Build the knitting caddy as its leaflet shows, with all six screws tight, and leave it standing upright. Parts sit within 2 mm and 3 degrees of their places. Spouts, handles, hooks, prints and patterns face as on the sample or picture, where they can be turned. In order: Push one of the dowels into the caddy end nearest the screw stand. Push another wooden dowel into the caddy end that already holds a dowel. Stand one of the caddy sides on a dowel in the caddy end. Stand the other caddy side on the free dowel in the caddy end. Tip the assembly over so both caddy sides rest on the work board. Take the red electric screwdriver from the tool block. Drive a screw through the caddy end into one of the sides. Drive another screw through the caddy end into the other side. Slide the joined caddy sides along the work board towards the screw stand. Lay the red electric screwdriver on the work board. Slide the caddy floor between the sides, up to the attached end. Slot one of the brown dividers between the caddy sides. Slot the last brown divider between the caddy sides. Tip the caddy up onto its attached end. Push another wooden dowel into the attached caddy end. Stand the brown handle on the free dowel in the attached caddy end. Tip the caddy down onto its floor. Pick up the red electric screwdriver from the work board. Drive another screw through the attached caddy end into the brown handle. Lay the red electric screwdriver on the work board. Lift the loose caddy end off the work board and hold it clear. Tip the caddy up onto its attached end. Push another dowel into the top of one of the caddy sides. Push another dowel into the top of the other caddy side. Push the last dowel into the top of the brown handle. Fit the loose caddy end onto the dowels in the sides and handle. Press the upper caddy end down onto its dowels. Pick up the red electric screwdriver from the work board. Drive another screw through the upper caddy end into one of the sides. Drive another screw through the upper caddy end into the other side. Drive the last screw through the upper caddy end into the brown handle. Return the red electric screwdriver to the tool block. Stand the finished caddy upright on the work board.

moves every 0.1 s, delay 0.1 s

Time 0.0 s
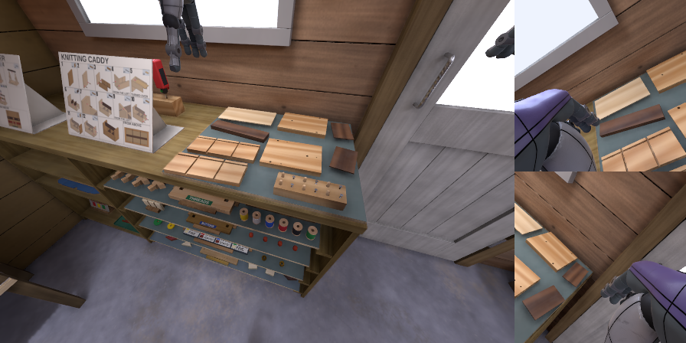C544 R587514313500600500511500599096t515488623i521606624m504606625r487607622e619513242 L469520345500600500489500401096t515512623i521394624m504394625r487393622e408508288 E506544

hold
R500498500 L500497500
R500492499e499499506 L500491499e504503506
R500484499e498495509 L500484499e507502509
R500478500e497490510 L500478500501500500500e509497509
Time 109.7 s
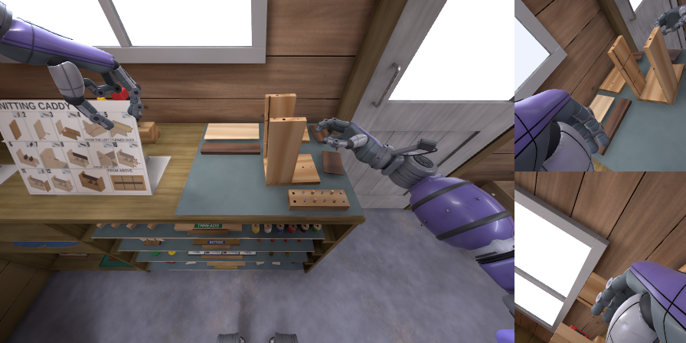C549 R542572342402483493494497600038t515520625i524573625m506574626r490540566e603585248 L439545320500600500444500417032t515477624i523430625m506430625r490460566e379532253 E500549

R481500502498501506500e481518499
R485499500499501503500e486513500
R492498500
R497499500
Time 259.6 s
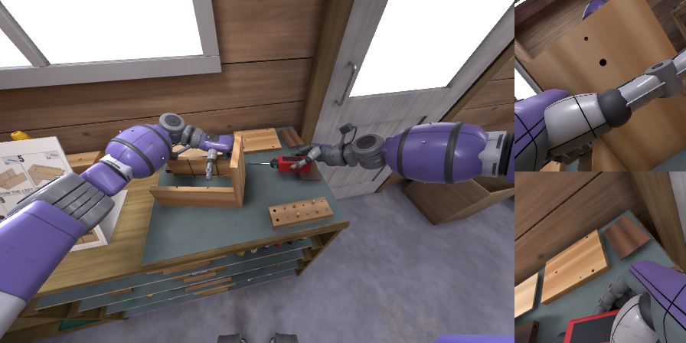C549 R529606352411545491511540591035t504520623i520568624m505572625r488576622e605537281 L481611352542591499409542501010t623481541i521456559m506455559r489448575e419569287 E500549

Li500500501
Li500500501
Li500500501
Li500500501
R493501500 Li500500501
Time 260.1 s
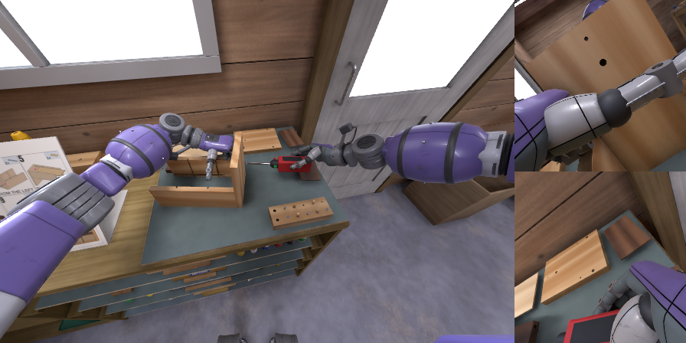C549 R529606352411545491511540591035t504520623i520568624m505572625r488576622e605537281 L481611352542591499409542501010t623481541i521456559m506455559r489448575e419569287 E500549

Li500500501
Li500500501
Li500500501
Li500500501
Li500500501
Li500500501
Li500500501
R492501499 Li500500501
Li500500501
Li500500501
Li500500501
Li500500501
Li500500501
Li500500501
Li500500501
Li500500501
Li500500501
Li500500501
Li500500501
Li500500501
R493500499 Li500500501
Li500500501
Li500500501
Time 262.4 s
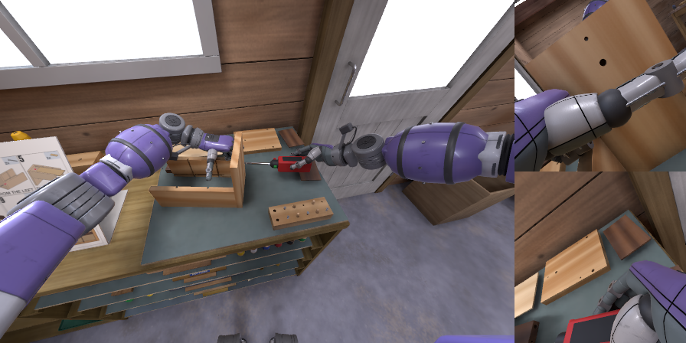C549 R529606352411545491511540591035t504520623i520568624m505572625r488576622e605537281 L481611352542591499409542501010t623481541i521456559m506455559r489448575e420569287 E500549

Li500500501
Li500500501
Li500500501
Li500500501
Li500500501
Li500500501
R492501500 Li500500501
Li500500501
Li500500501
R492500499 Li500500501
Li500500501
Li500500501
Li500500501
Li500500501
Li500500501
Li500500501
Li500500501
Li500500501
R493501499 Li500500501
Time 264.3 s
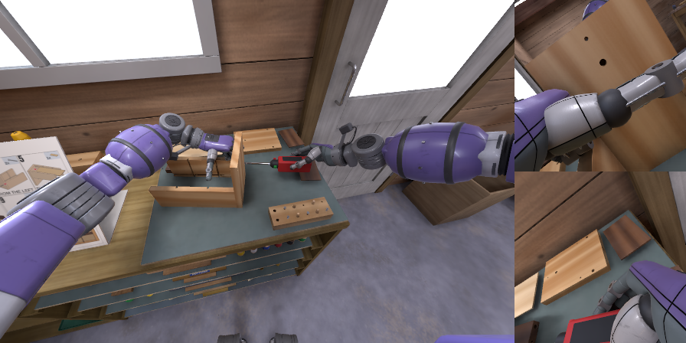C549 R529606352411545491511540591035t504520623i520568624m505572625r488576622e605537281 L481611352542591499409542501010t623481541i521456559m506455559r489448575e419569287 E500549

Li500500501
Li500500501
R493500500 Li500500501
Li500500501
Li500500501
Li500500501
Li500500501
R492501499t514538488i500481494m499487497r500495499 Li500500501
Li500500501
Li500500501
Li500500501
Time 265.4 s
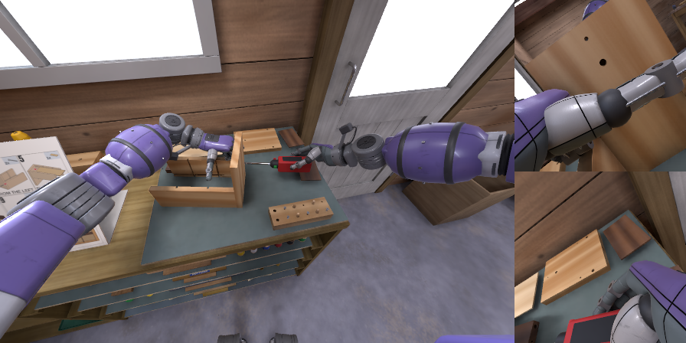C549 R529606352411545491511540591035t503520623i521568624m503572625r488577622e605537281 L481611352542591499409542501010t623481541i521456559m506455559r489448575e420569287 E500549

Li500500501
Li500500501
Li500500501
Li500500501
Li500500501
Li500500501
Li500500501
Li500500501
Li500500501
Li500500501
R493500500 Li500500501
Li500500501
Li500500501
Li500500501
Li500500501
Li500500501
Li500500501
R492500499 Li500500501
Li500500501
Li500500501
R492501499 Li500500501
Li500500501
Li500500501
Li500500501
Li500500501
Li500500501
Li500500501
Li500500501
Li500500501
Li500500501
R493500499 Li500500501
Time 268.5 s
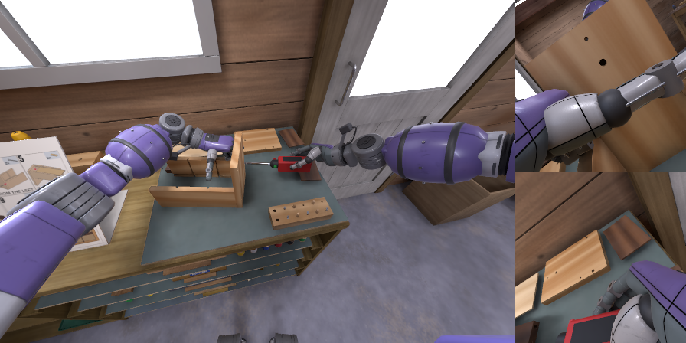C549 R529606352411545491511540591035t503520623i521568624m503572625r488577622e605537281 L481611352542591499409542501010t623481541i521456559m506455559r489448575e419569287 E500549

Li500500501
Li500500501
Li500500501
Li500500501
Li500500501
Rt516538488m501486496r500495500 Li500500501
Li500500501
R492501500 Li500500501
Li500500501
Li500500501
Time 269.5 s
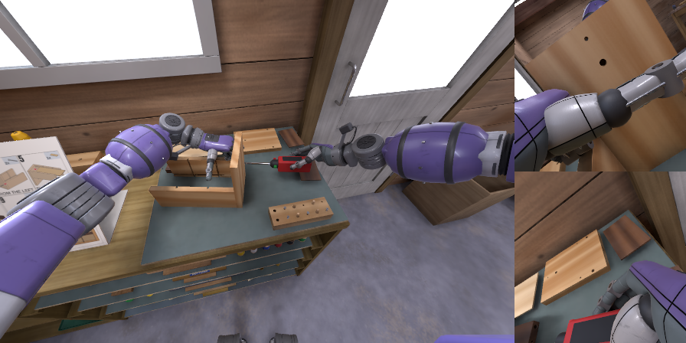C549 R529606352411545491511540591035t504520623i521568624m504572625r487577622e605537281 L481611352542591499409542501010t623481541i521456559m506455559r489448575e419569287 E500549

R492500499 Li500500501
Li500500501
Li500500501
Li500500501
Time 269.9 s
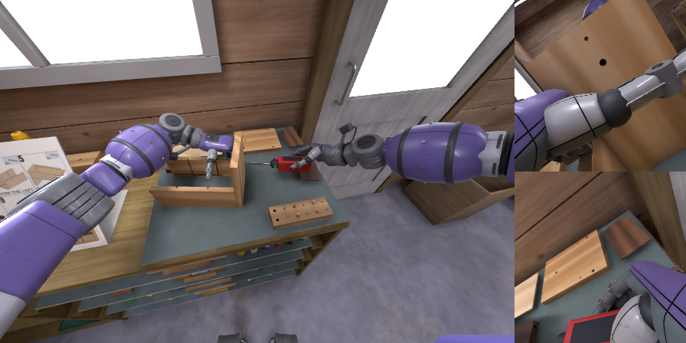C549 R529606352411545491511540591035t504520623i521568624m504572625r487577622e605537281 L481611352542591499409542501010t623481541i521456559m506455559r489448575e419569287 E500549

Li500500501
Li500500501
Li500500501
Li500500501
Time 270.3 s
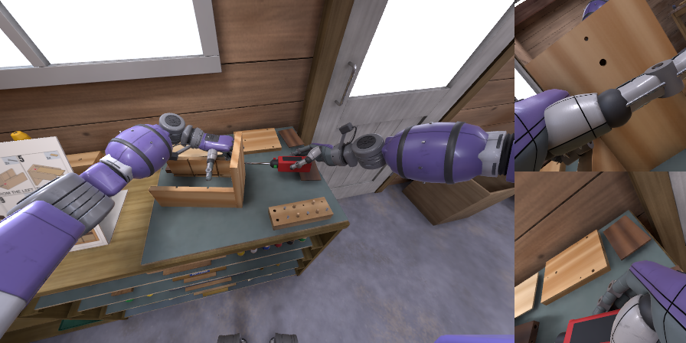C549 R529606352411545491511540591035t504520623i521568624m504572625r487577622e605537281 L481611352542591499409542501010t623481541i521456559m506455559r489448575e419569287 E500549

Li500500501
Li500500501
Li500500501
Li500500501
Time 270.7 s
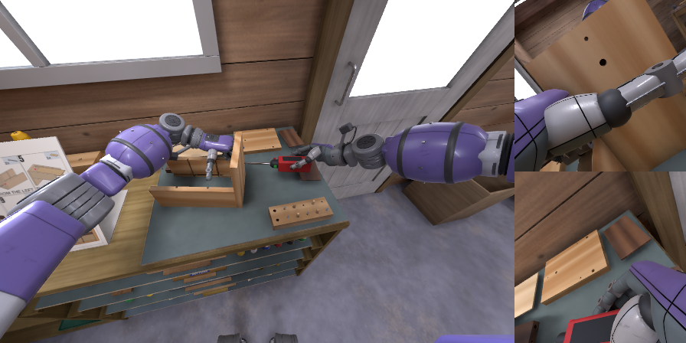C549 R529606352411545491511540591035t504520623i521568624m504572625r487577622e605537281 L481611352542591499409542501010t623481541i521456559m506455559r489448575e419569287 E500549

Li500500501
Li500500501
Li500500501
Li500500501
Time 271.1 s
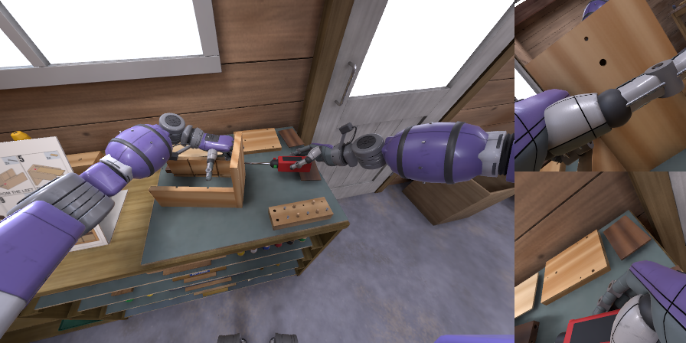C549 R529606352411545491511540591035t504520623i521568624m504572625r487577622e605537281 L481611352542591499409542501010t623481541i521456559m506455559r489448575e419569287 E500549

Rr500494499 Li500500501
Li500500501
Li500500501
Li500500501
